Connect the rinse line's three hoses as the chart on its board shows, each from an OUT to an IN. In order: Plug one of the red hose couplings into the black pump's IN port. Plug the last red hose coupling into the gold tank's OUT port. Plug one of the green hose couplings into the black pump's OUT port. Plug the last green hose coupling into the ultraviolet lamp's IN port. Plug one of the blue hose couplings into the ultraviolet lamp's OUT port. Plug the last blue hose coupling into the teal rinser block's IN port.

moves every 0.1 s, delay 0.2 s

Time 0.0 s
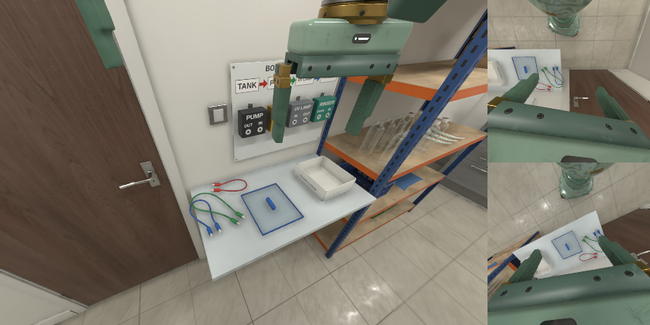C538 R526531306500600501402500482110e592502299 L451507296501600501402501482110e400483254 E490538

hold
B501498500
B503493498
R501500500 L501500500 B506485496
B508478495
B511471494
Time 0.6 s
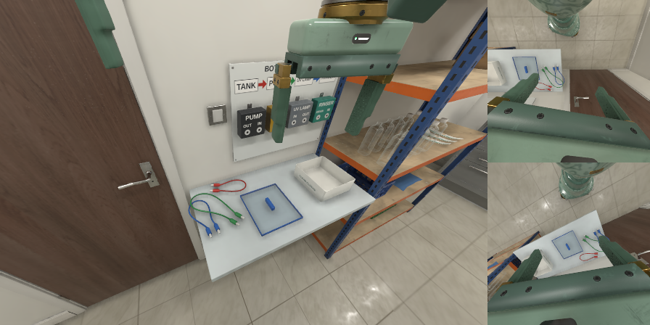C538 R526531306500600501402500482110e592502299 L451507296501600501402501482110e400483254 E490538

B514464492
B516458490
B518452489
B520448488
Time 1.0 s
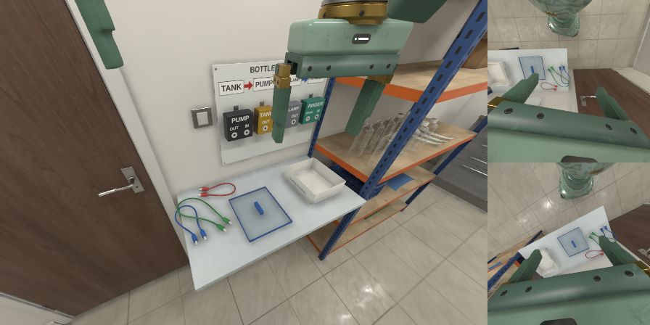C538 R526531306500600501402500482110e592502299 L451507296501600501402501482110e400483254 E490538

B521444487
B522440486
B524436486
L502499500 B525435485
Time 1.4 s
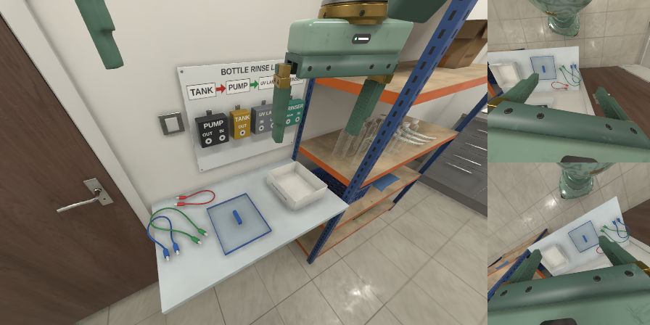C538 R526531306500600500402500482110e589502297 L451507296501600501402501482110e397483252 E490538

B525434485
B524435485
B524435485
B524436485
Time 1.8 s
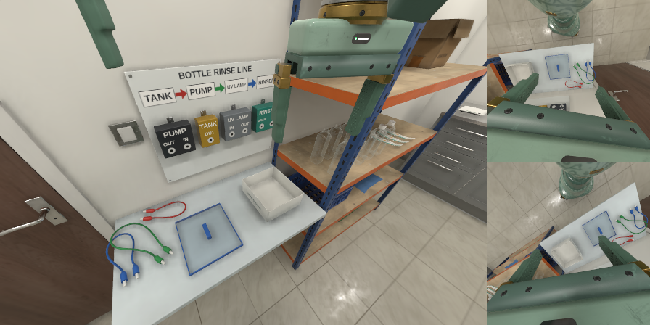C538 R526531306500600500402500482110e588502297 L451507296501600501402501482110e397483251 E490538

B524438486
B523441487
B521444487
B519449488
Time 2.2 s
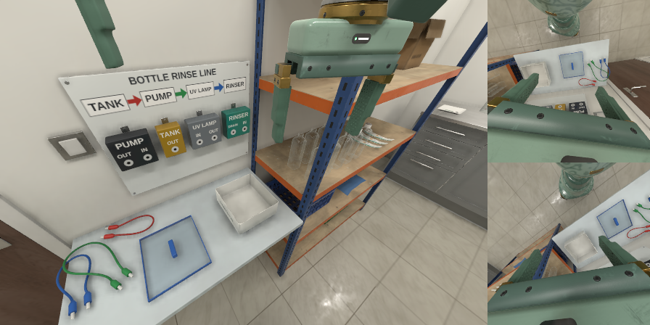C538 R526531306500600500402500482110e589502297 L451507296501600501402501482110e397483251 E490538

B517455490
B515460491
B513466492
B511473493
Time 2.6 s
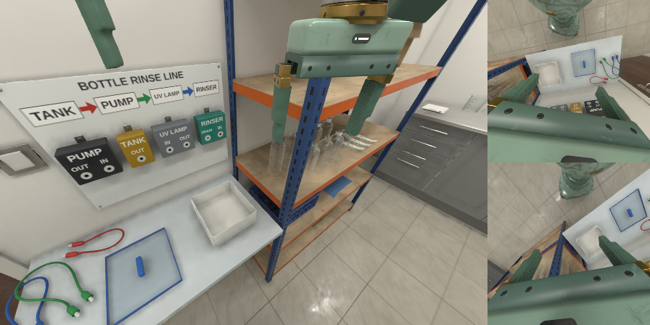C538 R526531306500600500402500482110e590502298 L451507296501600501402501482110e398483252 E490538

B508480495
B505487497
hold
hold
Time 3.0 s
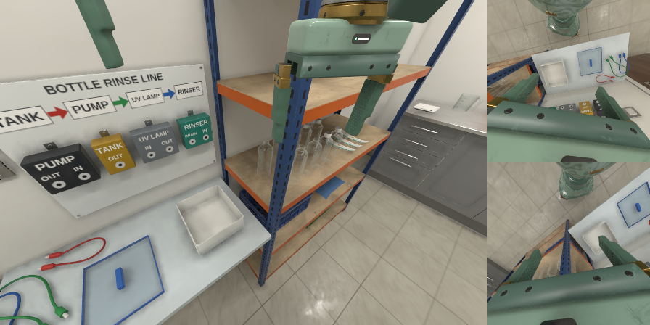C538 R526532306500600500402500482110e591502298 L451507296501600501402501481110e399483253 E490538

hold
hold
hold
hold
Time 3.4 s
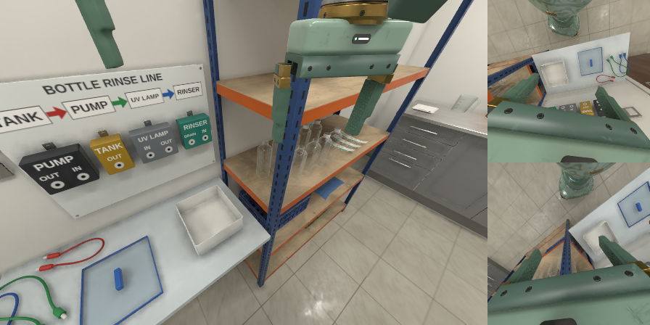C538 R526531306500600501402500482110e593502299 L451507296501600501402501482110e401483254 E490538

hold
hold
hold
R500503500 L500503500
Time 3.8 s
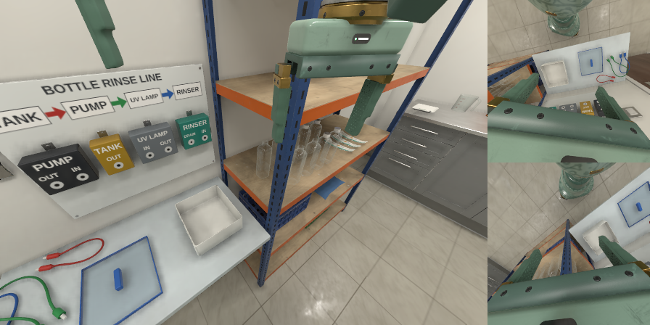C538 R526531306500600500402500482110e592502299 L451507296501600501402501482110e400483254 E490538

R501509500e501507499 L501509500e500507499
R500515500e501513499 L500515501e501514499
R500520500e500518500 L499520501e500519500
R500524501e501521502 L500524500e497522502
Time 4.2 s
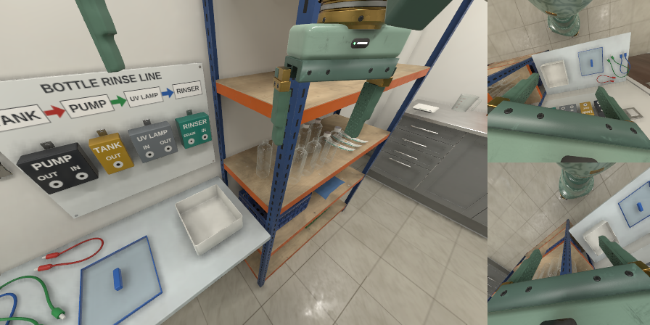C538 R526532306500600500402500482110e592501299 L451508296501600501402501481110e400482254 E490538

R500525501e501522503 L500525499e497523503
R500523500e500522503 L500523500e497522503
R500521499e500521503 L500521500e498521503
R500520499e500520503 L500520500e498520503
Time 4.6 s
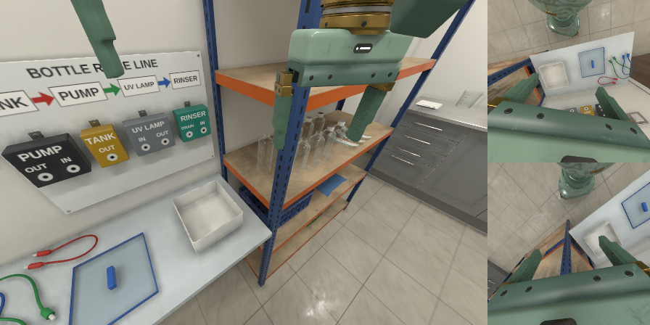C538 R526533305500600500402500482110e593502298 L451509294501600501402501481110e399483253 E490538

R500519500e500519503 L500519499e499519502
R500518500e500519503 L500518499e499519502
R500518499e500520504 L500519500e499520503
R500520499e500521504 L500520500499500500500e498521504
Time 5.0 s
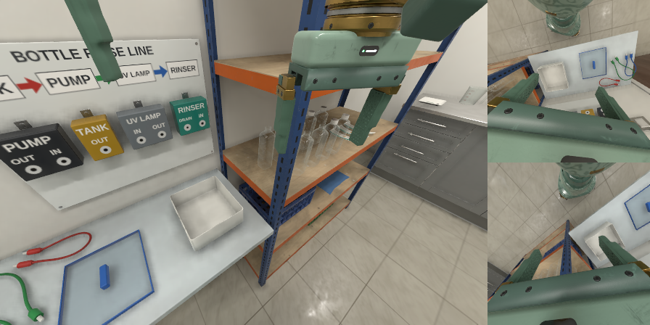C538 R527533302500600501402500482110e594501297 L451509292501600501402501482110e399482252 E490538

R500520500e500521504 L500520499e498521504
R500519500e500520504 L500519499e498520503
R500519499e500520504 L500519499e498520503
R500517498e499519504 L500517498e499519502
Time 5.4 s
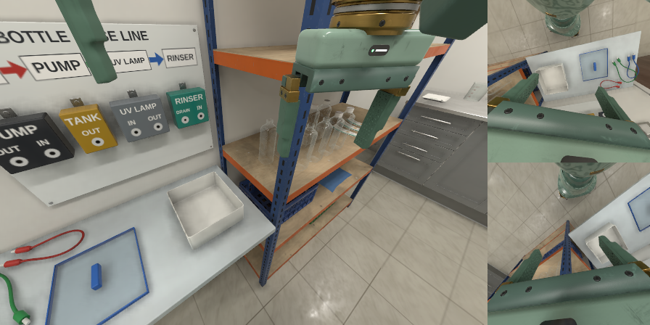C538 R527533300500600501402500482110e594501296 L452509289501600500402501481110e399482250 E490538

R500513498e499517503 L500513498501500500500e501517501
Re499509501 Le501509500
L501500498
R501500498
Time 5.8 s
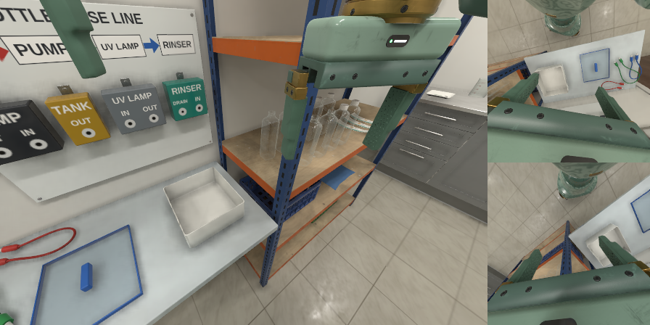C538 R528531296500600501402500482110e595500294 L452507286501600501402501482110e399482248 E490538

L500501499
hold
hold
E510499
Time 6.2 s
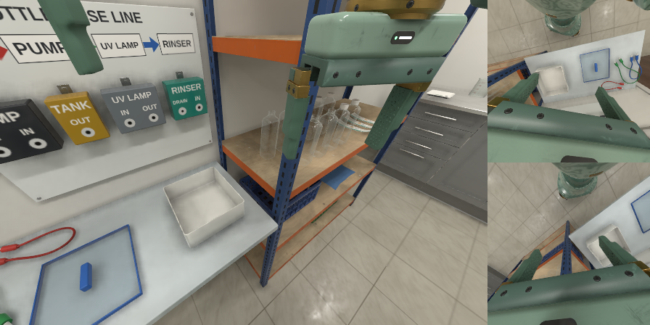C538 R528531296500600501402500482110e595501294 L452506286501600501402501482110e399483248 E490538

E535496
E569493
E599490
E614489
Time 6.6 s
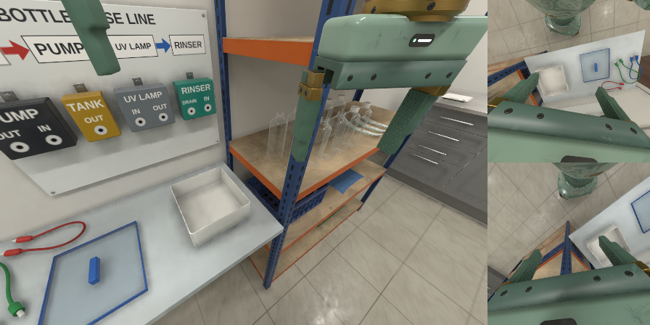C538 R533531293500600501400500490110e600501287 L457507289501600501401501489110e400483256 E494538

E611489
E589491
E554495
hold
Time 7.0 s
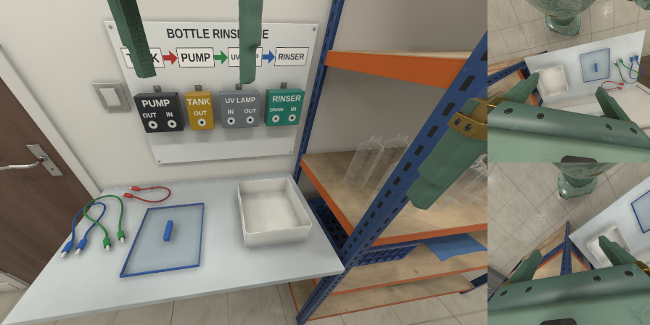C535 R556532274500600501405500531110e614502241 L484508300501600500405501530110e419484292 E518535

hold
hold
hold
hold
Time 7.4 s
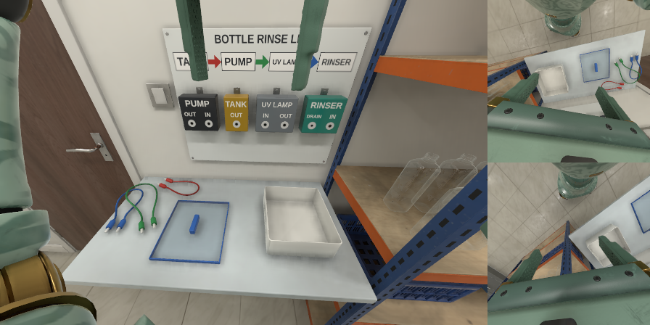C534 R563533262500600500412500548110e614502219 L498508301501600500412501547110e432484306 E529534

hold
L497503502500495501460
L493506505501489501460
L487512510501481501460
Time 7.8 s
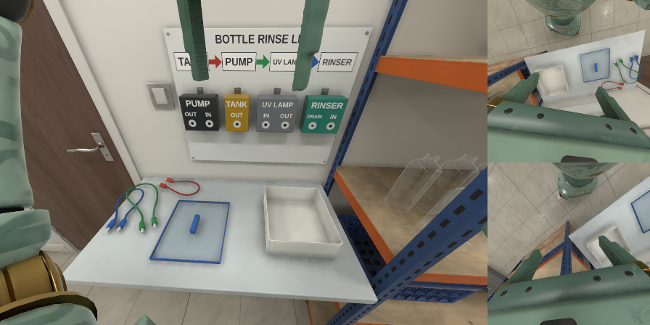C534 R563533262500600501412500548110e614502219 L498508302501600500411501547109e433484306 E529534

R499499500 L482517515502473502460
L479521518503469503500
L478524519503469503500
L478525520503469502500
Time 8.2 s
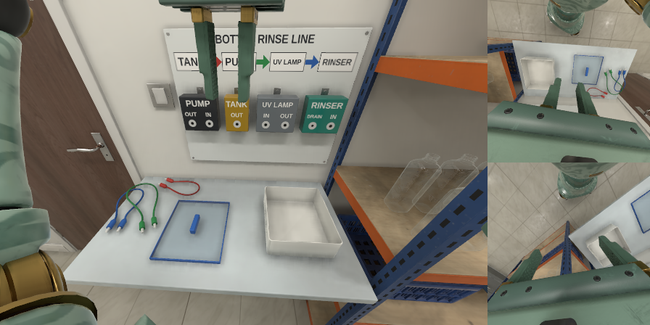C534 R563532262500600501412500548110e614502219 L492514307498600502401498515030e428487308 E529534

L478526520504469501500
L478526520504470501500
L478526521504470501500
L478527521505469501500
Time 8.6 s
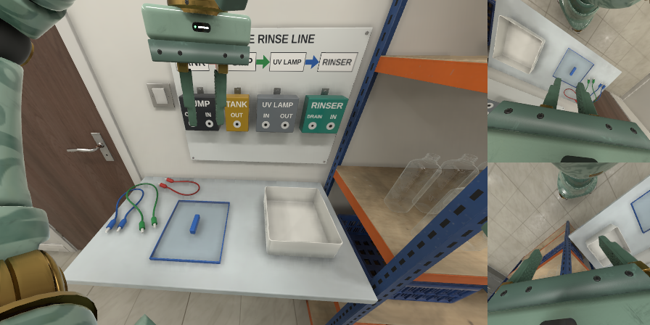C534 R563532262500600501412500548110e614502219 L482526316494600505405496468030e419494312 E529534

L478527521505470501500
L478527521505470501500
L478527521506470500500
L478527521507470500500
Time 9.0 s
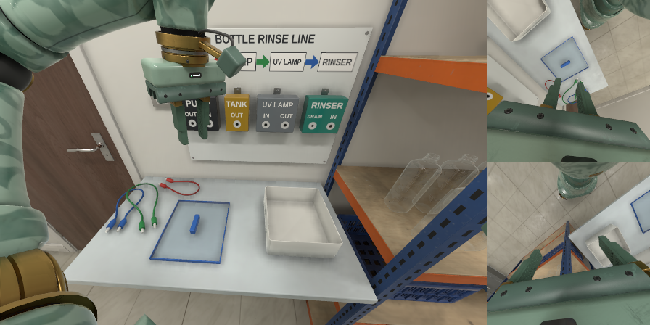C534 R563532262500600501412500548110e614502219 L472538325490599507430498429030e410503314 E529534

L478527522506470500500
L478527522507470500500
L478528522507470500500
L478528522508470499500
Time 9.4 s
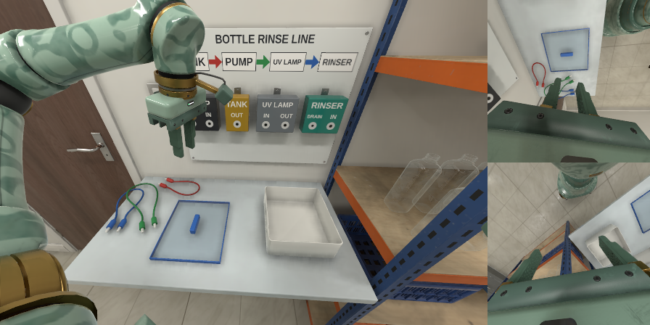C534 R563532262500600501412500548110e614502219 L464549334486599510463504407030e403512315 E529534

L478527522508470499500
L479527521508470499500
L479527522508470499500
L479527522509470499500
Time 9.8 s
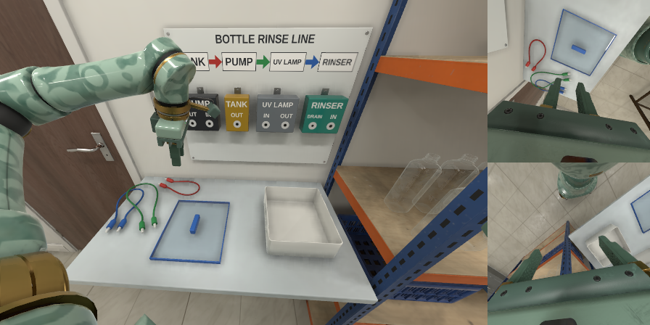C534 R563532262500600501412500548110e614502219 L453563345481597513514516402030e397522315 E529534

L478527522510470499500
L479527522510470498500
L479528522510470498500
L479528522510469498500
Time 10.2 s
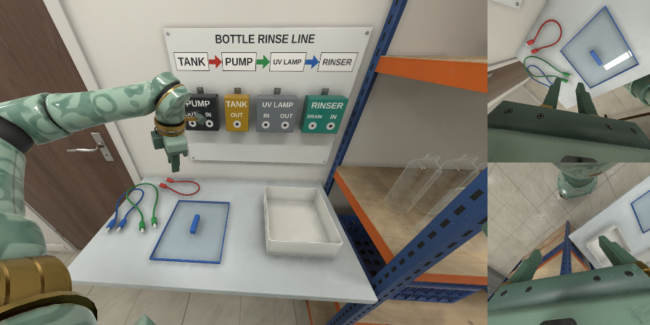C534 R563532262500600501412500548110e614502219 L444574353477596516552526418030e393530314 E529534

L479527522511469498500
L480527523511470498500
L479528523511470498500
L480526522512471497500
